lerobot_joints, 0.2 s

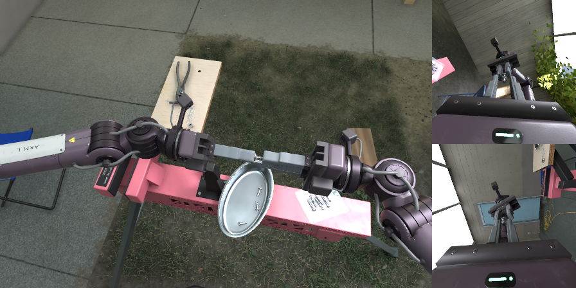R joints -44 106 26 113 28 57 8, 450 -142 369, 0 100 0, -3 0 -100, 12. L joints 87 47 -95 114 4 23 -29, 450 -103 370, 0 -100 0, -40 0 91, 25. Torso joints 717. Camera 191 -131 878, 47 16 -87, 22 -97 -6
{"right_j1.pos": -44.0, "right_j2.pos": 106.3, "right_j3.pos": 25.5, "right_j4.pos": 112.7, "right_j5.pos": 27.8, "right_j6.pos": 57.0, "right_j7.pos": 8.2, "right_grip.pos": 11, "left_j1.pos": 87.0, "left_j2.pos": 46.6, "left_j3.pos": -95.0, "left_j4.pos": 113.7, "left_j5.pos": 3.7, "left_j6.pos": 23.2, "left_j7.pos": -29.2, "left_grip.pos": 23, "t1.pos": 717.3}

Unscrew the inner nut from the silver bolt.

{"right_j1.pos": -46.6, "right_j2.pos": 104.3, "right_j3.pos": 30.4, "right_j4.pos": 113.0, "right_j5.pos": 22.7, "right_j6.pos": 57.5, "right_j7.pos": 34.3, "right_grip.pos": 0, "left_j1.pos": 90.8, "left_j2.pos": 46.1, "left_j3.pos": -99.7, "left_j4.pos": 113.6, "left_j5.pos": 7.4, "left_j6.pos": 23.0, "left_j7.pos": -56.0, "left_grip.pos": 23, "t1.pos": 717.4}
